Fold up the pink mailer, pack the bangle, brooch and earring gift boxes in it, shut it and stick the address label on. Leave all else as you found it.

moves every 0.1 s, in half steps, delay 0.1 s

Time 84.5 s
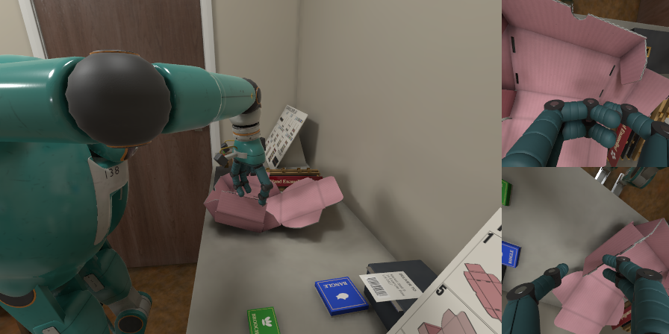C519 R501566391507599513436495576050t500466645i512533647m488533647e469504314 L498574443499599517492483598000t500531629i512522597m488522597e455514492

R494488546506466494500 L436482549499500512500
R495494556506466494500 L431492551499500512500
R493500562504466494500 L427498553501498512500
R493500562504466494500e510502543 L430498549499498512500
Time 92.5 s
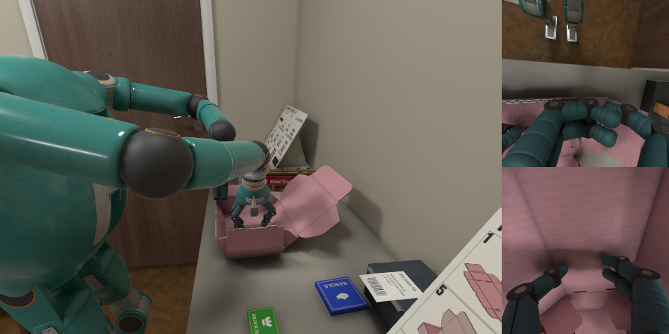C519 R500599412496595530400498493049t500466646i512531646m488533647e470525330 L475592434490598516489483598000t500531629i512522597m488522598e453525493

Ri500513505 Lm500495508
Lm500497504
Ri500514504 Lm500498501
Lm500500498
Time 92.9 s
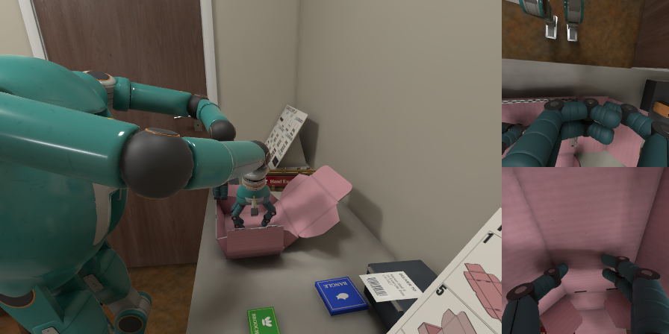C519 R500599412496595530400498493049t500466646i512531647m488533647e470525330 L475592434490598516489483598000t500531629i512522597m488520600e453525493

Ri500514504 L514510505502500500500m500502497
Ri500515504 L530512507502500496500m500503497
L536514510502500494500
L534514508500498494500m500501501
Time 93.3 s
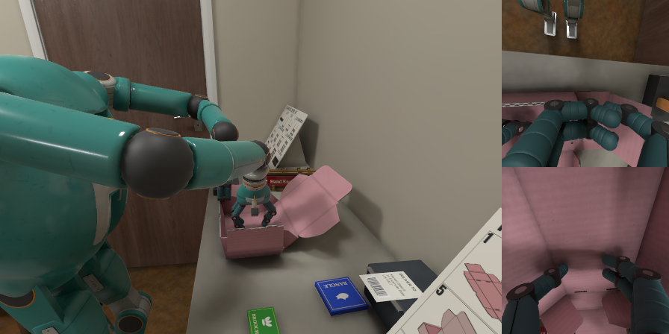C519 R500599412496595530400499493049t500466646i512532647m488533647e470525330 L479593435492598517488482598000t500531629i512522597m488523595e453525493

L528516505500500494500m500499505
L524518507502500494500i500499503m500498505
Ri500515504 L516518507502500496500i500497507m500498503
Li500495511m500496503
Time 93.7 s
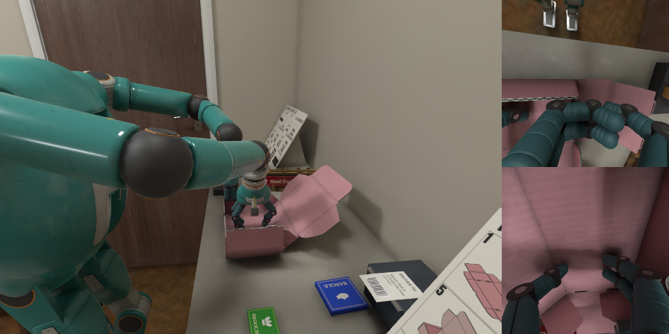C519 R500599412497595530400499493049t500466646i512532647m488533647e470525330 L484595435497598517487483598000t500531629i512524593m488523597e454525491

Ri500516503 Li500493514m500495503
Li500493515m500495504
Rt500503500i500507503m500497500 Li500492515m500495504
R494524500t500505500i500497502m500494500 Lm500497504
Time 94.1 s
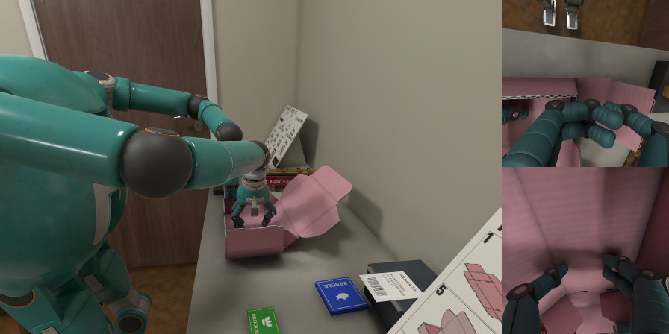C519 R500599412497595530400499493049t500466646i512532646m488533647e470525330 L484594436497599517487483598000t500531629i512523596m488520597e453525492

R490508500502498496500t500505500i500496501 Lm500499504
R488482499502496496500t500505500i500496501m500494500
R488454499502494496500t500506499i500498500m500495499
R488434499500494496500t500514496i500490497m500490497
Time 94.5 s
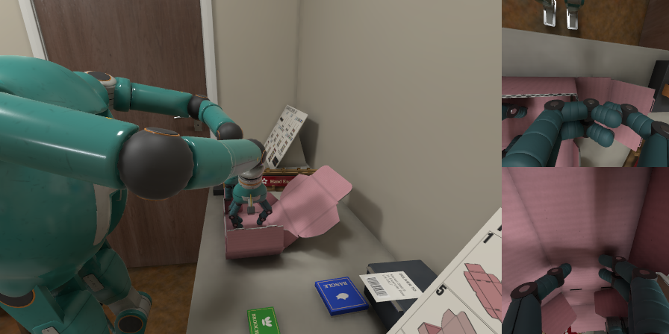C519 R498596412497595530400500491038t500471646i512527647m488526647e470525328 L484594436497599516488483598000t500531629i512523598m488520598e454525492

R484438497500494500500t500502500i500499500m500499500 L502520502
R472450497500494502500t500498501 Li500499498m500503497
R458466496500496502500e499472480 Li500499497m500505495
R444486495 Li500499496m500506493
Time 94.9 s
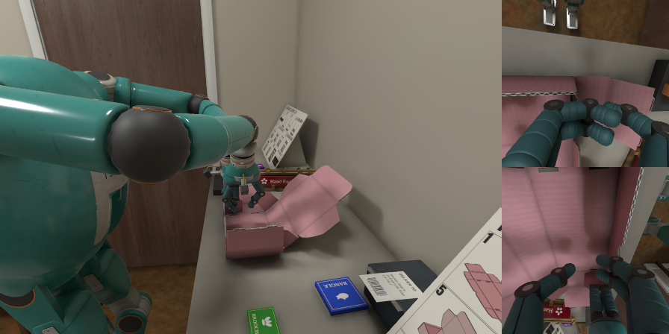C519 R492583411497595530401501486031t500476645i512524646m488523646e471518324 L484594436497599516488483598000t500531629i512522596m488521598e454525492

R438502493m500501500 Li500499501m500505494
R448528496 Li500498508m500501499
R468550498 Li500496512m500498503
R484552499 Li500494514m500496505
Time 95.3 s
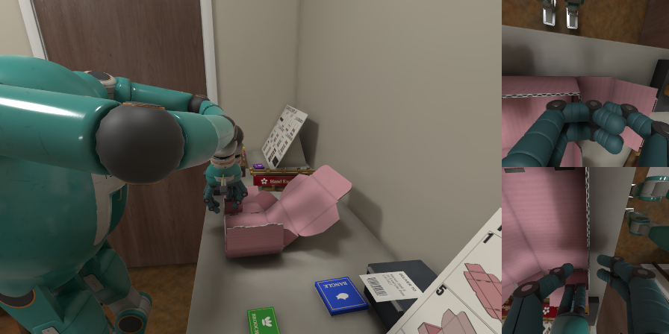C519 R481585410497595530401501486034t500474646i512525647m488525647e470516320 L485595435497599517487483598000t500531629i512523592m488526593e454525491

R494540500 Li500493515
R500526500 Li500492515
Li500492515
hold
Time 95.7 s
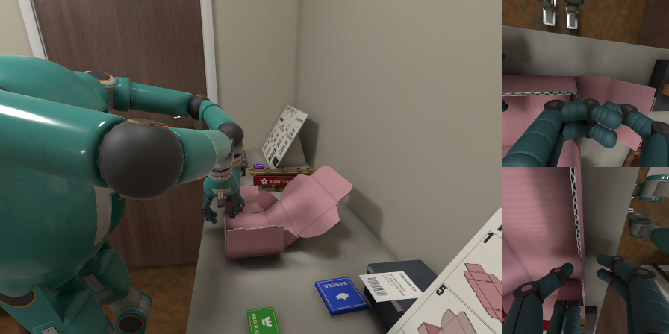C519 R479592410496595530401500486034t500474646i512525647m488525647e469521320 L485594436497599517487483598000t500531629i512522597m488522597e454525492

hold
hold
Li500493512
R504504500
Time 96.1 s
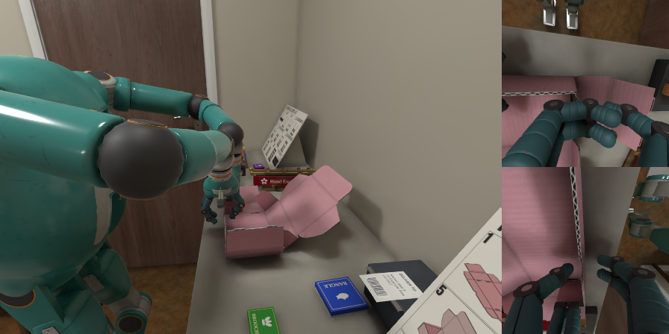C519 R479592410496595530401500486034t500474646i512525647m488525647e469521320 L485594436497599517488483598000t500531629i512522598m488522597e454525492

Li500493511
hold
Li500494510
hold
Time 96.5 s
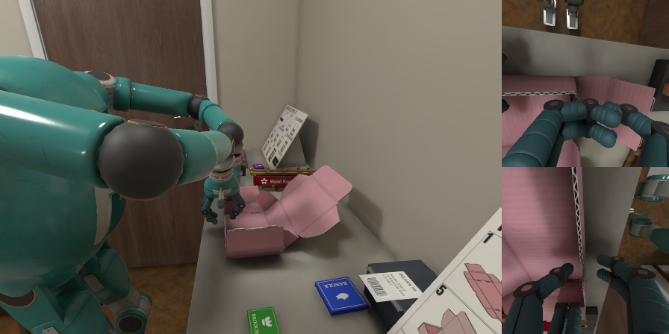C519 R479592410496595530401500486034t500474646i512525647m488525647e469521320 L485594436497599517488483598000t500531629i512522597m488522597e454525492

Rt500503500i500497500m500497500 Li500494509
Rt500506500i500495500m500495500
Ri500495500m500495500
Rt500506500i500495500m500495500
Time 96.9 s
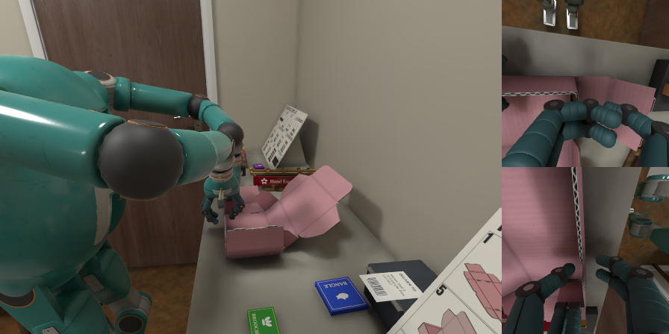C519 R479592410496595530401500486027t500477646i512522647m488522647e469521320 L485594436497599517488483598000t500531629i512522597m488522597e454525492

Rt500506500i500495500m500495500
Rt500505500i500495500m500495500 Li500494511
Rt500506500i500495500m500495500
Rt500505500i500494500m500495500 Li500494512
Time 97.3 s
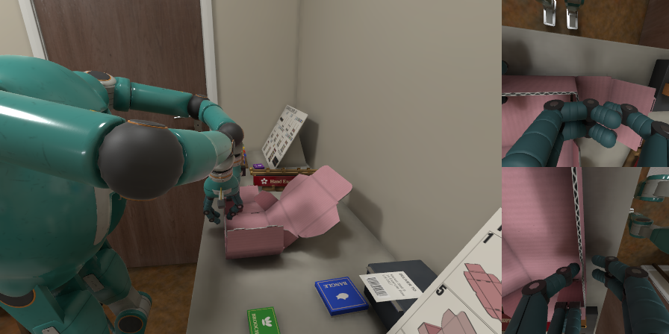C519 R479592410496595530401500486016t500484646i512517647m488516647e469521320 L485594436497599517488483598000t500531629i512522597m488522597e454525492

Rt500505500i500494500m500495500
Rt500505500i500494500m500495500
Rt500501500i500494500m500495500 Li500494512
Ri500494500m500495500
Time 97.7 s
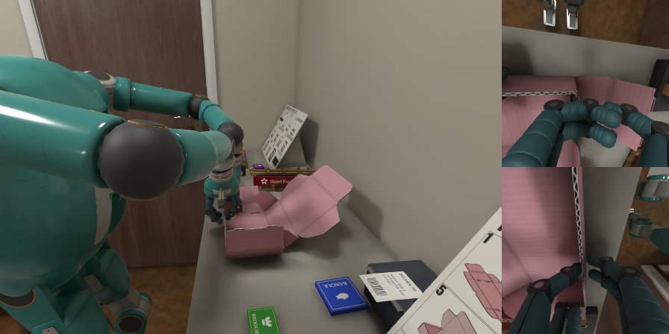C519 R479592410496595530401500486005t500489646i512510647m488511647e469521320 L485594436497599516488483598000t500531629i512522597m488522597e454525492

Ri500494500m500494500
Rt500504498i500498499m500498499 Li500494511
Rt500514494i500492496m500492496
Rt500525487i500484491m500485491
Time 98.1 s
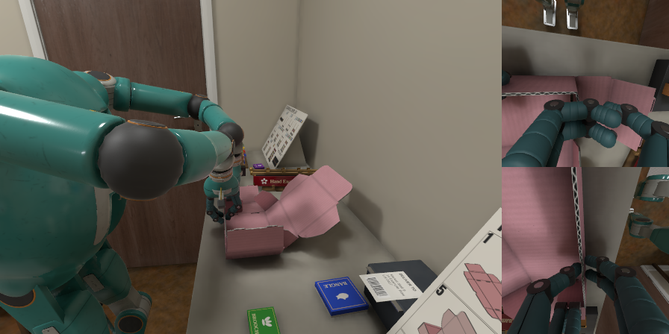C519 R479592410496595530401500486001t500488646i512506647m488506647e469521320 L485594436497599516488483598000t500531629i512523597m488522597e454525492

Rt500530481i500479487m500480488 Li500493510
R502498502t500528482m500481489
Rt500528482i500478487m500481489
Rt500528483i500478488
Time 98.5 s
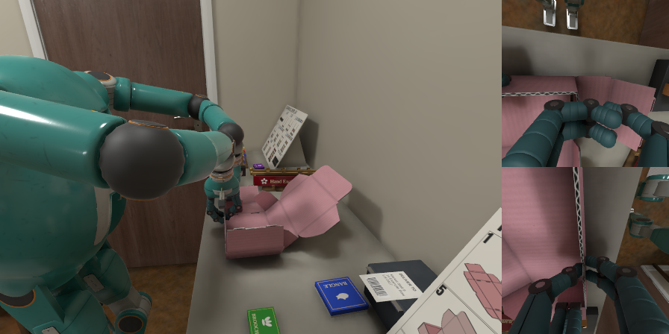C519 R480592410496595530401500486000t500491645i512506646m488505645e469521320 L485594436497599517488483598000t500531629i512523596m488522597e454525492

R502496502 Li500493511
R502496504
Li500492512
Li500492513
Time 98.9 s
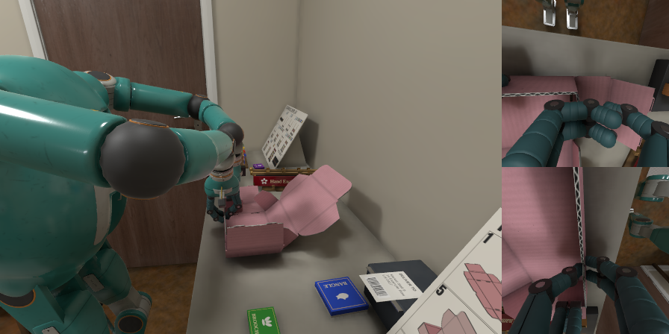C519 R480592410496595530401500486000t500492645i512506646m488505645e469521321 L485594436497599517488483598000t500531629i512523596m488522597e454525492

hold
R502504502
R502508504 Li500492514
R500510504
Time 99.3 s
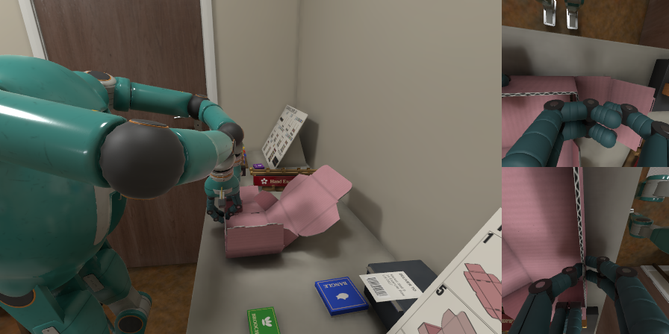C519 R480592410496595530401500486000t500492645i512506646m488505645e469521321 L485594436497599516488483598000t500531629i512522597m488522597e453525492

R500512504
hold
R500512504500500500500 Li500492512
hold
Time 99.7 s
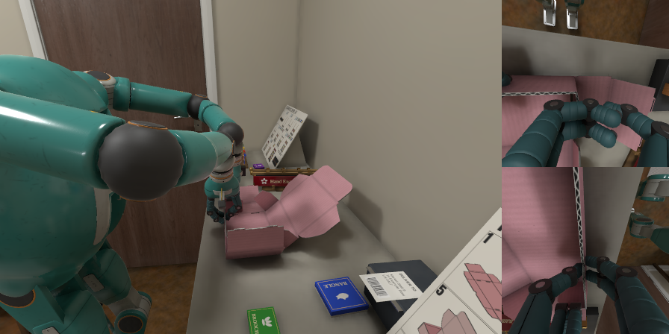C519 R480593410496595530401501486000t500492645i512506646m488505645e469522321 L485594436497599517487483598000t500531629i512523598m488522597e454525492

Li500492511
L500518502
L502502502i500493510
L508480502
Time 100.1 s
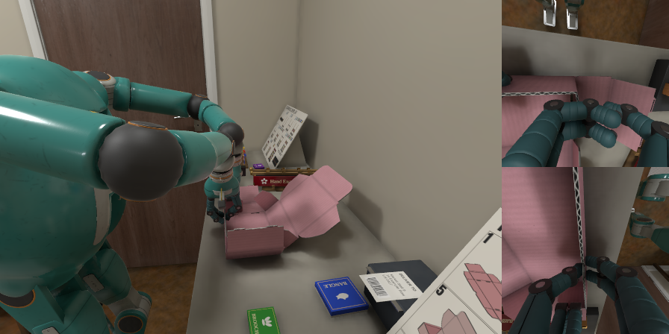C519 R480593410497595530401501486000t500492645i512506646m488505645e469522321 L485594436497599517487483598000t500531629i512522597m488522597e454525492

L534466504502500494500
L562458509503500488500i500501499e511464488
L578464512503500486500i500504493
Rt500526484i500477487m500478488 L586474510503500484500i500505492
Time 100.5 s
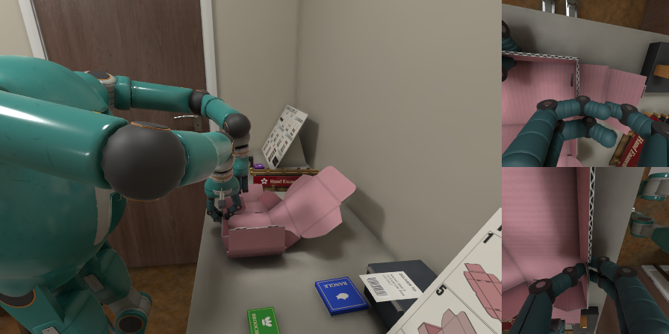C519 R480593411497595531401501486000t500493644i512506646m488507646e470522321 L494587437502598518486483598000t500531629i512517606m488522597e455520491

L588486510503500486500i500504494
L590492510503500488500i500502496
L586508510500500490500i500501498
L580526510500500492500
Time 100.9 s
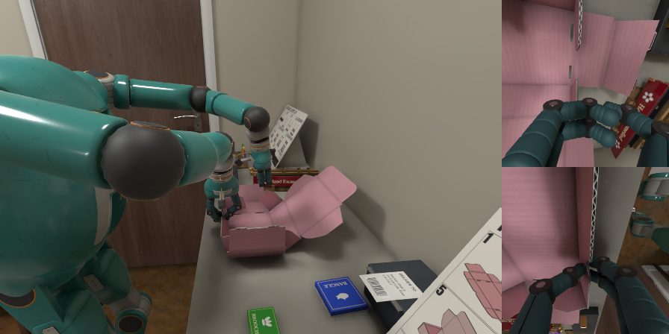C519 R480593411497595531401501486000t500493644i512506646m488507646e469522321 L513583440511597519485482597000t500531629i512521598m488522597e458517485

L550538508500500494500
L516542503
L494538500
L484528497
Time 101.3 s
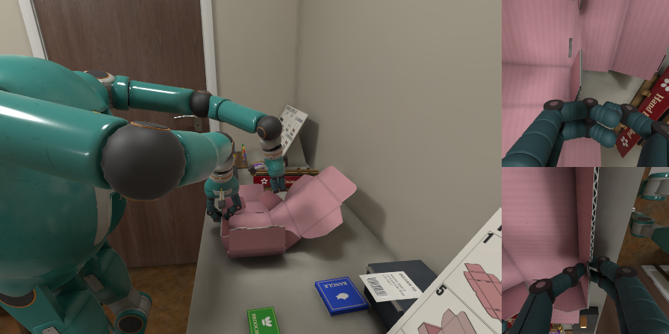C519 R480593411497595531401501486000t500493644i512506646m488507646e469522321 L522591441514597519484483597000t500531629i512521598m488522597e459521479

L474516497
L464512496i500498504e495500520
Rt500525485 L460510496i500496509e495498522
L460510496i500494512e495502522
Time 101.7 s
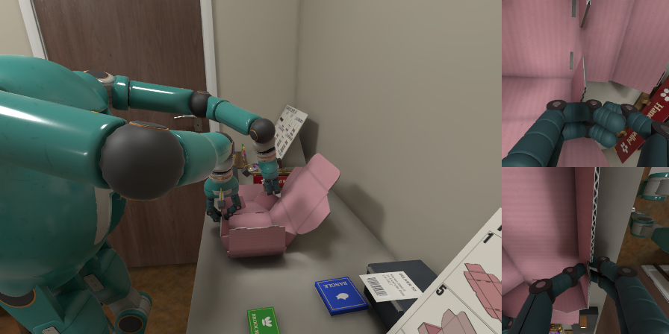C519 R479593411497595531401501486000t500493644i512506646m488507646e469522321 L517591440515597519484483597000t500531629i512523594m488522597e458521481

L462512496i500493514
L464516498i500493513
L468518498i500495509
L472520499i500498503
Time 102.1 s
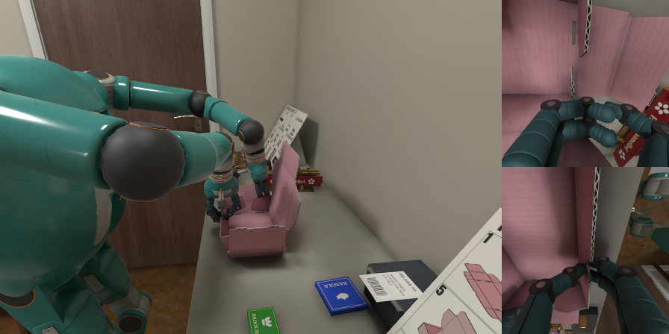C519 R479593411497595531401501486000t500493644i512506646m488507646e469522321 L509592439515597519484483597000t500531629i512519604m488522597e457522486

L476520499i500502495
L478520499
L486514499
Lm500499501
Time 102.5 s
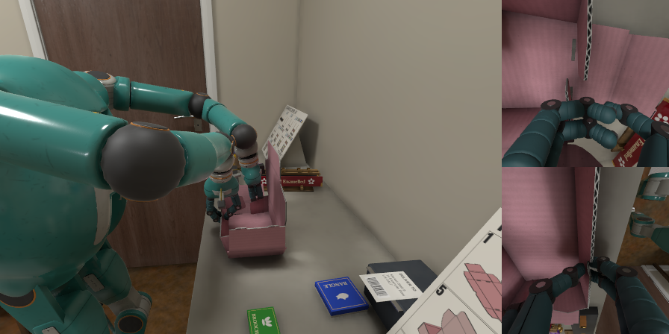C519 R479593411496595531401501486000t500493644i512506646m488507646e469522321 L504595438515597519484483597000t500531629i512520601m488523596e456523488

Rt500524486i500476486m500476487 Lm500498503
Lm500497504
Lm500497506
R508510500500504500500 Lm500496507
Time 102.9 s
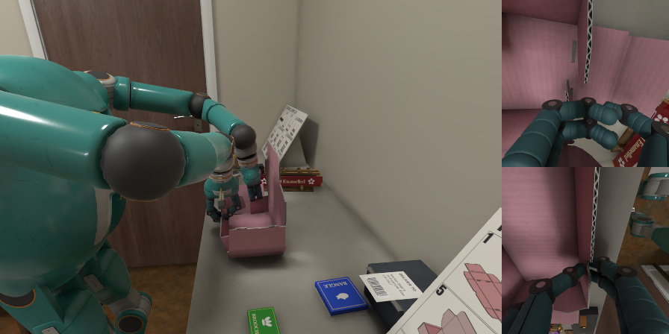C519 R479593411496595531401501486000t500493644i512506646m488507646e469522321 L504595438515597519484483597000t500531629i512520600m488522596e455523488

R514510503500506500500 Lm500496507
R518510505498506502500 L498514502502504506500
R522512505498506502500 L498518502502508508500m500498504
R518512505 L494520504500508510500m500499503
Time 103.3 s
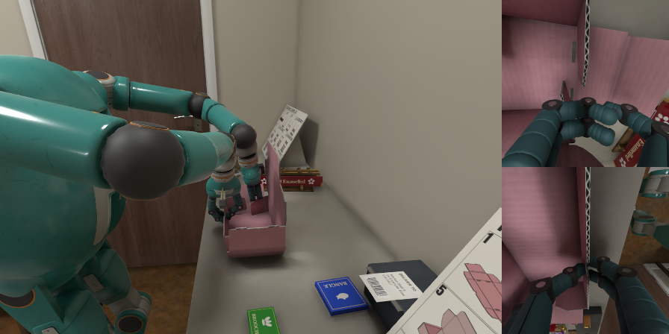C519 R481593411497595531401500489000t500493644i512506646m488507646e469522322 L504595438514597519486483598000t500531629i512520600m488521599e455523488

L488522503499504512500m500500501
L482520503501500512500m500501501
L478520503504500510500
L476520503m500499504
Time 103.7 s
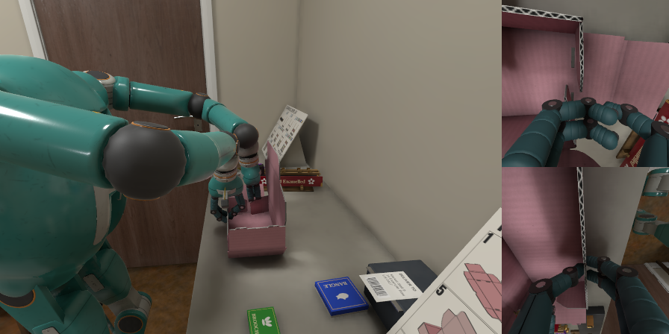C519 R482593412497595531400500490000t500493644i512506646m488506645e470522322 L502595438509598517489484598000t500531629i512520600m488523595e455523488

L476520503m500496506
L486516503m500494508
L490518502i500499501m500493507
L492518504m500494505
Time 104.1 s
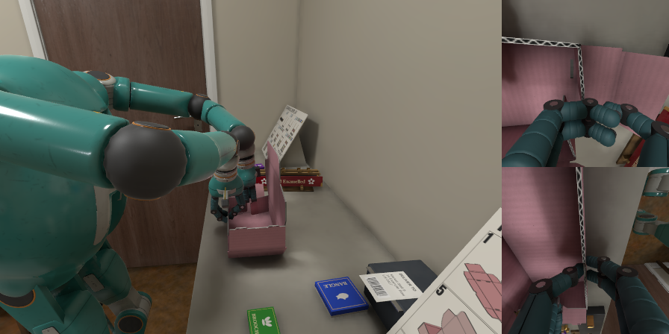C519 R482593412497595531400500490000t500493644i512506646m488506645e470522322 L499596438508598518489483598000t500531629i512522597m488521599e455524489

Lm500497501
Lm500501497
L494518502m500505493
Lm500507491
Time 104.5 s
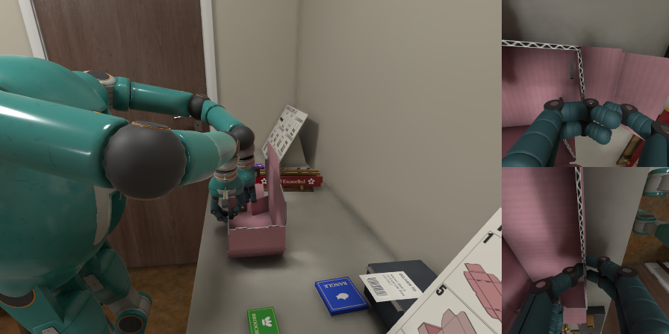C519 R482593412497595531400500490000t500493644i512506646m488506645e470522322 L499597438508598518490483598000t500531629i512522596m488518599e455524489

hold
hold
hold
Lm500495510
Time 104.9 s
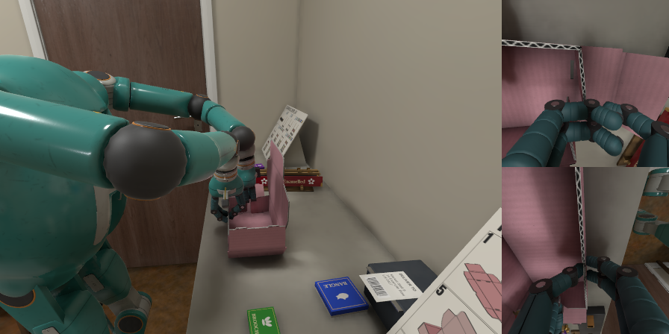C519 R482593412497595531400500490000t500493644i512506646m488506645e470522322 L499597438508598518490483598000t500531629i512522595m488525591e455525489

Lm500494513
Lm500494514
L496514504502500498500m500492512
L498512504502500490500
